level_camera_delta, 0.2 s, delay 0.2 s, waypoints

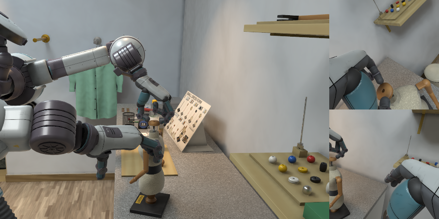R -77 336 724, 12 85 52, 90 -31 29, 119, tips 21 -14 152, 30 130 154, 6 130 155. L -19 328 1060, 0 100 0, -97 -1 22, 20, tips 24 -30 134, 26 -85 136, 9 -55 81. Base. Camera 660, 1 25 97, 100 -5 0

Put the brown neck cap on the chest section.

R501500500499500500500t500500500i500500500m500500500 L500520500499501501485t500498499i500505498m500500500 B500499500
